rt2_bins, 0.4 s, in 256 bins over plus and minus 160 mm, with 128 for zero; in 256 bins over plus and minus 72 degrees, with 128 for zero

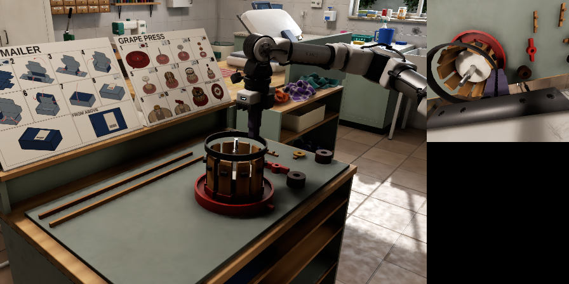R 725 78 1051, 1 0 -100, 0 -100 0, 3. Base. Camera 182 882 1412, 60 -71 -37, -76 -65 2

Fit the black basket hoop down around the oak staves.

0 128 128 124 129 128 128 255 128 128 128
